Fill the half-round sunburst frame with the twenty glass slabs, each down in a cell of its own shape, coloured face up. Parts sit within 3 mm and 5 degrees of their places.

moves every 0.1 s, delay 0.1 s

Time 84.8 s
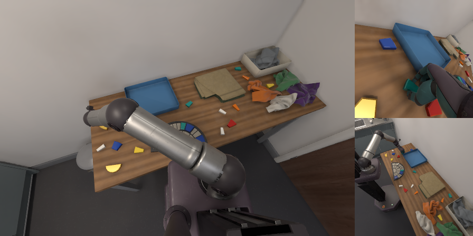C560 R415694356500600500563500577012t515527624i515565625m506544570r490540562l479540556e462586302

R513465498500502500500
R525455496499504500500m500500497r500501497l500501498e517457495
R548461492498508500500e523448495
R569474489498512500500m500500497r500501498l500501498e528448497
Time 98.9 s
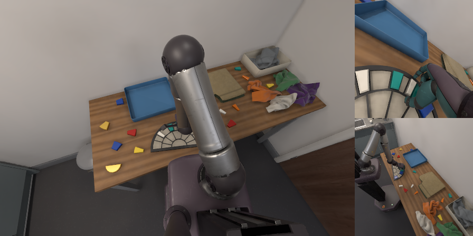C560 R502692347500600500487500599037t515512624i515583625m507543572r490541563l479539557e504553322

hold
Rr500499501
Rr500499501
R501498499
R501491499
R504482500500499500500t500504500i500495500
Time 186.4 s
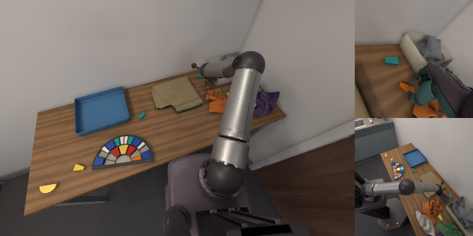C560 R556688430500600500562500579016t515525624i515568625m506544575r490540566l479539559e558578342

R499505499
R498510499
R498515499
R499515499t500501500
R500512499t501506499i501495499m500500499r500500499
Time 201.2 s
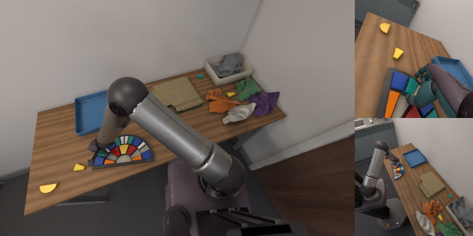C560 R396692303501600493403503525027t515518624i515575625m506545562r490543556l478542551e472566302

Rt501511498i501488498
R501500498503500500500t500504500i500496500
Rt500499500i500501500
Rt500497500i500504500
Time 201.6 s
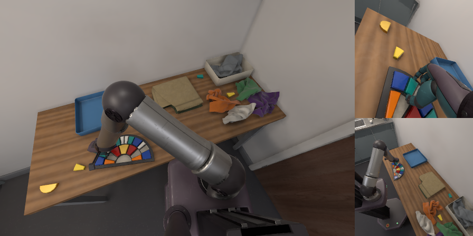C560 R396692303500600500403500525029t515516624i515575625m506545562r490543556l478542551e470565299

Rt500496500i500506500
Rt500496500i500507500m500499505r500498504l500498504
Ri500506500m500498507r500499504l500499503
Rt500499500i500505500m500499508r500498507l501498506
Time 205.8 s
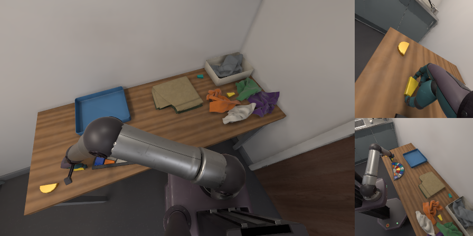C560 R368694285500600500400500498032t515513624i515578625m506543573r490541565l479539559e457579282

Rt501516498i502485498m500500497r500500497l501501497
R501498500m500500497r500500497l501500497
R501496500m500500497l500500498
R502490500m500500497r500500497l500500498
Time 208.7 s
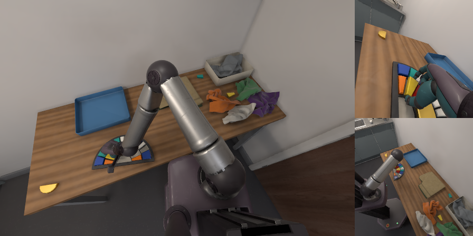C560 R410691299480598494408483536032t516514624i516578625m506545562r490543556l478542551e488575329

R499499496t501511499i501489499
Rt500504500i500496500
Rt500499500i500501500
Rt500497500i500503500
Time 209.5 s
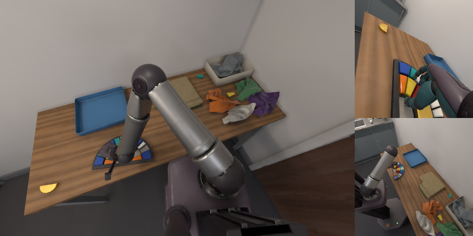C560 R410691299485599507408483535039t515510624i515583626m506545562r490543556l478542551e481571320

Rm500498508r500497505l501498506
Rm500499507r500499506l500500504
Rm500500505l500500503
R501499499r500501503l500500502
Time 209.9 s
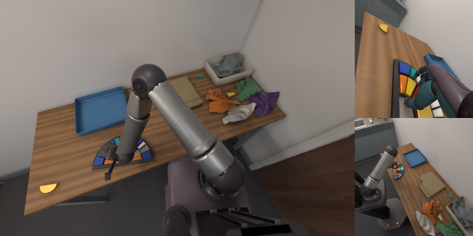C560 R410691299485599507408484535039t515509624i515583626m506543571r490540562l479540556e481571320

Rr500500502
Rr500500502l500500501
Rm500500501l500500501
R501498499
R502490500500501500500
R504481503500502500500t500501500i500499500l501499501
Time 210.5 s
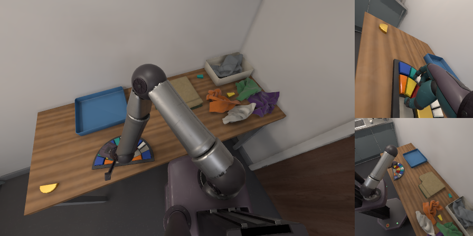C560 R410691299485599507408484535039t515509624i515583626m506543574r490541566l478540559e481571320

R513472514499507500500t500506500i500495500m500500499r500500499l501499500
R525468527497513501500t500501500i499500500m500501500r500499500
R539472544495521501500t500506500i500495500m500500499r500500499
R550478557494527502500t500499500i500501500m500500501r500500501
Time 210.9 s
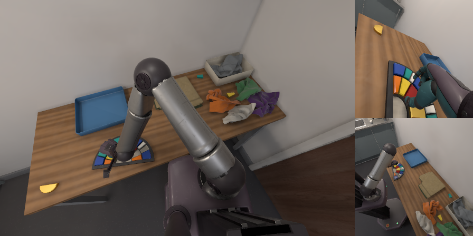C560 R413684302485599507410484540035t515512624i515581626m506543574r490540565l479539559e486564319

R557487565493531502500l500500501
R560493568493532503500
R562497569494533503500
R563499570494533504500
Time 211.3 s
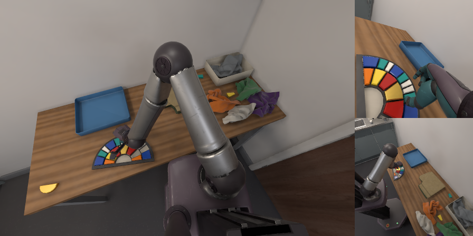C560 R428679321484599504427486566035t515512624i515581626m506543575r490540566l479539560e500557323

R563500569494534504500e545496516
R563499569495534505500
R563499569495533505500
R563499569496533506500
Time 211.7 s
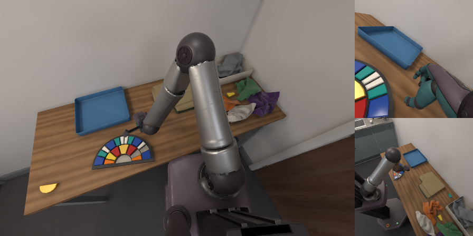C560 R447679343481598504456488589036t515512624i515581626m506543575r490540566l479539560e514555328

R563500569497533506500
R563500569497533507500
R563500569498533507500
R563499569498533507500e530505508
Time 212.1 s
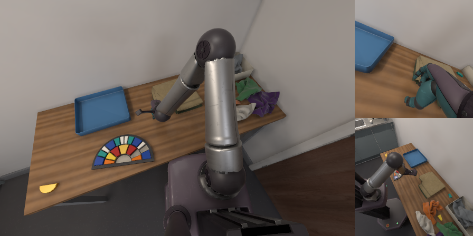C560 R466678365476597507491491599036t515512624i515581626m506543575r490540566l479539560e526554330

R563499569499533507500
R563499568500533507500
R563499568501533507500
R563499568502533507500
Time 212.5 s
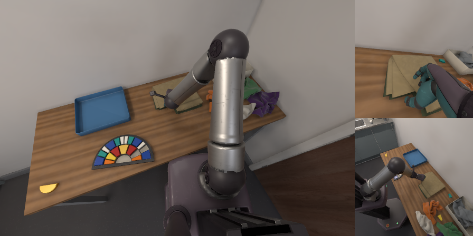C560 R485679387473595514527493596036t515512624i515581626m506543575r490540566l479539560e534556333

R562499568502533508500
R562499568503533507500e513519513
R562499567503533507500
R562499567504533507500
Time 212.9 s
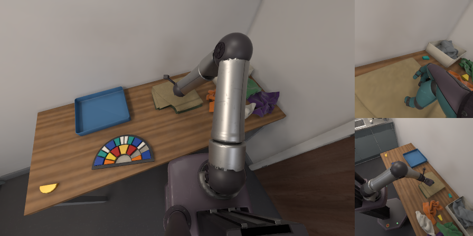C560 R505679409472593526559496581036t515512624i515581626m506543575r490540566l479539560e539560336

R561499567505533506500
R560500567505532506500
R559503566506532505500
R557508563506531505500
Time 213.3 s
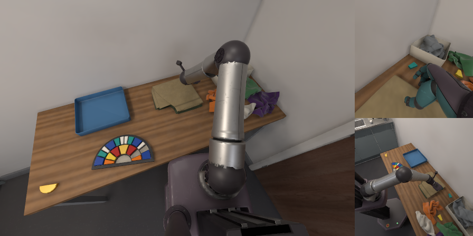C560 R524679431477589539584498555036t515512624i515581626m506543575r490540566l479539560e542569341

R550514555505527504500
R541520546505523503500
R529522532504516501500
R518522519503510500500
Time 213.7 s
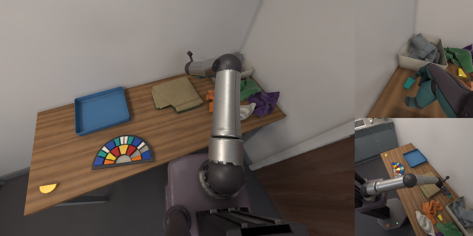C560 R540682450486586549596500527036t515512624i515582626m506543575r490540566l479539560e544586348

R509516509502505500500
hold
R502503501
hold
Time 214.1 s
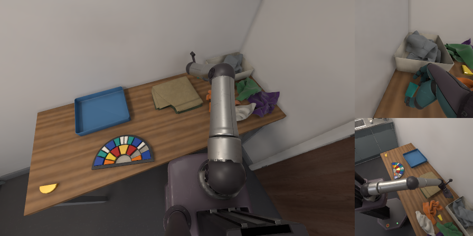C560 R545688455490585552598500518036t515512624i515582626m506543575r490540566l479539560e543596350

hold
hold
R500504499
R500509499
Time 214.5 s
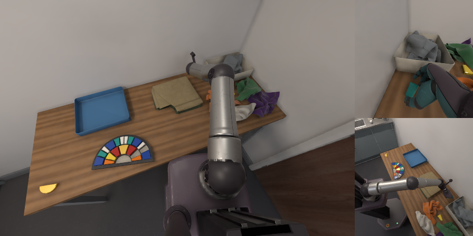C560 R545688455491585552598500518036t515512624i515582626m506543575r490540566l479539560e543596350

R500514499
R501515499500501500500t500501500i500499500
R501512499t500506500i500495500m500500499r500500499l500500499
R501509499t500505500
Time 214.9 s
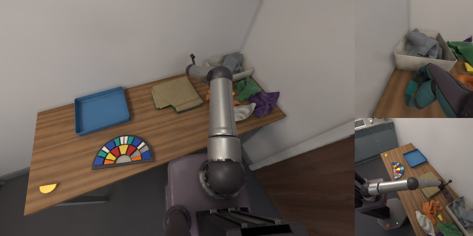C560 R545693455491585552598500518035t515512624i515581626m506543575r490540566l479539560e542599351

R500504499500500500500t500505500i500495500
R500502499t500504500i500495500
Rt500499500i500498500r500500501
Rt499504499i500495499r499500500
Rt500510498i501489498m500500497r500500497l500501498
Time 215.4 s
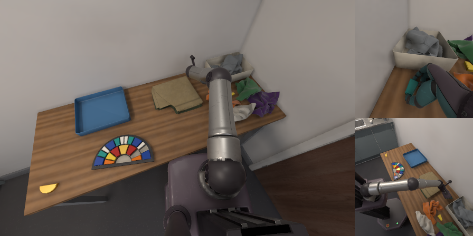C560 R545694455491585552598500517029t516516624i515576626m506543574r490540566l479539559e542601351

Rt500515497i501486497l501500497
R500498499t500514498m500500497r500500497l501501497
R500496499t500515498i501485497m500500497r500500497l501501498
R500489498m500500497r500500497l500500498
R499481496t501515498m500500497l500500498
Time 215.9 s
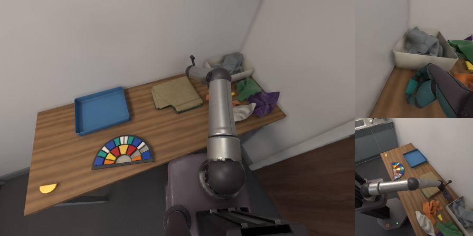C560 R545694455491585552598500517027t515517624i515575625m506543570r490540562l479540556e542601351

R493471487501499500500m500500497r500500497l500500498
R485465474501497500500
R474466456501495501500m500500497r500501497l500501498
R465471441500493501500
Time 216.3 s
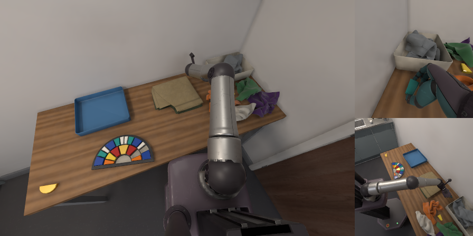C560 R543687452490585552598500518026t515518624i514575625m506543566r490540559l479540553e542593349

R458480430500492501500
R455489424500492501500m500501498r500501499l500501499
R454495422501492501500
R453498421501492501500
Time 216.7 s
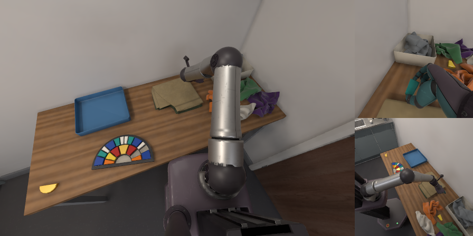C560 R531680433485584552597501526027t515518624i514575625m506544564r490541557l478541552e539573343

R453499421501492501500m500501500r499502499
R452500421500491501500
R452500422500491501500
R453500422501491501500e478487489
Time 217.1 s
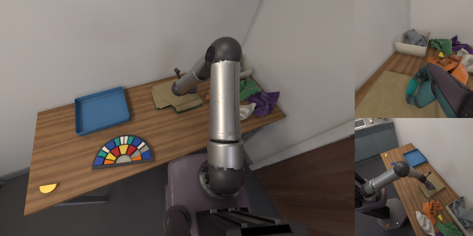C560 R516680409480583552594501534027t515518624i514575625m506545563r490543556l478542551e533563338

R453500422501491501500
R453500422501491501500
R453499422501491501500
R454499422501492501500
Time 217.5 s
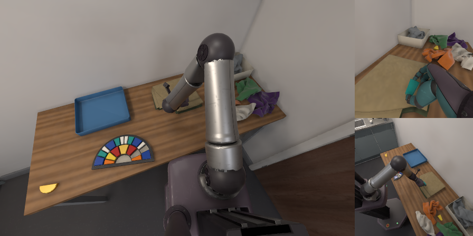C560 R500680385475583550590501543027t515518624i514575625m506545563r490543556l478542551e525559334

R453500422500492502500
R454500423500491502500
R454500423500491501500
R454500423501491501500
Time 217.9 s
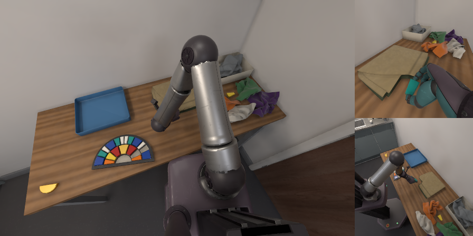C560 R485680361469582548586502551027t515518624i514575625m506545563r490543556l478542551e514559332

R453500423501491501500e448517486
R454501423501492501500e446520484
R455504424500492501500
R457509427500492502500
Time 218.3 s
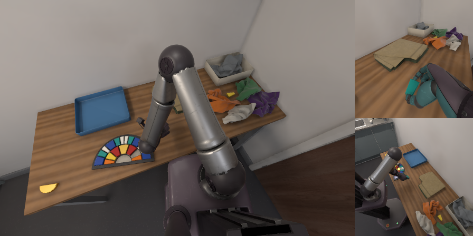C560 R470680338464581546581503559027t515518624i514575625m506545563r490543556l478542551e498564328

R462514435500493502500
R469518446500494501500
R478518460500495501500
R485516472
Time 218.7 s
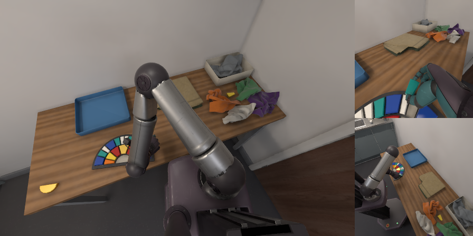C560 R457683317459580543576504565027t515518624i514575625m506545563r490543556l478542551e481573321

R492510484
R496505492
hold
hold
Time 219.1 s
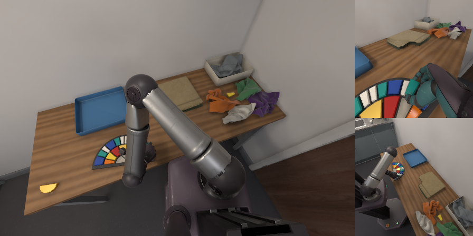C560 R453688310458580542574504567027t515518624i514575625m506545563r490543556l478542551e475578317

hold
R501504500
R501509501501500500500
R501511501
R501510501
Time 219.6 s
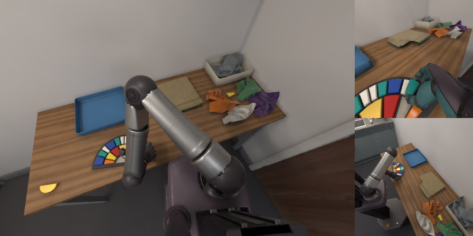C560 R453689310457580542574504567027t515518624i514575625m506545563r490543556l478542551e474579317

R503506499
R504503499500500500500
R503502499498500496500
R501502500496500492500
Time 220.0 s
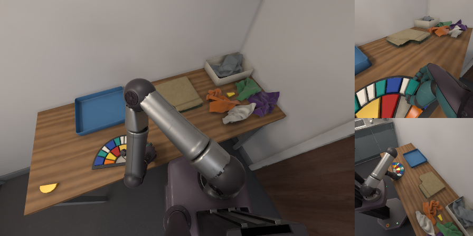C560 R453692310458580543574503567027t515518624i514575625m506545563r490543556l478542551e473582317

R499502500496500492500
Rt501511498i502489498
R500501500t500504500i500496500
Rt500499500i500501500
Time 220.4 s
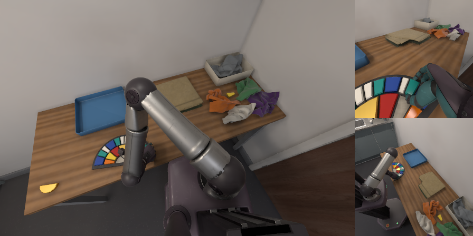C560 R453692310464584540574500567028t515517624i515574625m506545563r490543556l478542551e473581318

Rt500497500i499504500
Rt500496500i499506500
Rt500496500i500508500m500499505r500498504l501498502
Ri500508501m500498507r500499503l500499503
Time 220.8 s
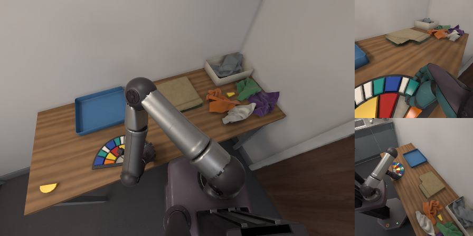C560 R453692310464585539574500567032t515514624i515576625m506545563r490543556l478542551e473581318

Rt500499500i500508501m500498507r500498507l501498506
Rm500500506r500500504
Rt500501500i500505500m500500504l500500503
Ri500502500m500500503r500500502l500500502
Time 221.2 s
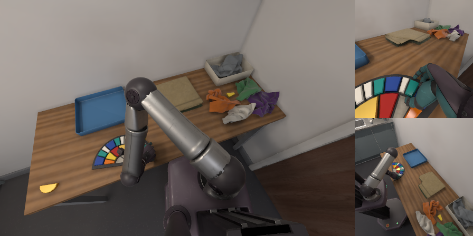C560 R453692310464585539574500567037t515511624i515583626m506543571r490541562l479539557e473581318

Ri500498500r500500502
Ri500496500r500500502
Rr500500502l501500501
hold
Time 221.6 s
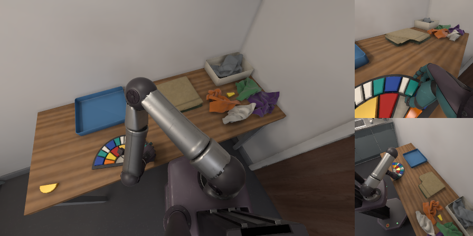C560 R453693310464585539574500567036t515512624i515583626m506543574r490541565l478539559e473581318

R501498499r500499501
R502490500
R504481502t500496500i500503500
R515472510499501499500
R529468519498502498500
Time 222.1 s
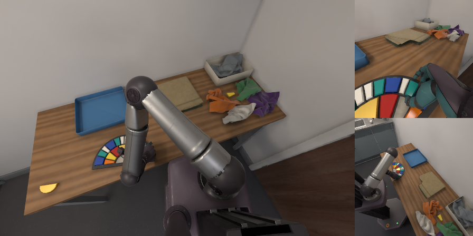C560 R453690310464585539574500567036t515511625i515582626m506543574r490540566l479539559e475579318

R546470532496503496500e551461522
R559475542495504495500e562461525
R568484548494504495500
R573491551494505495500
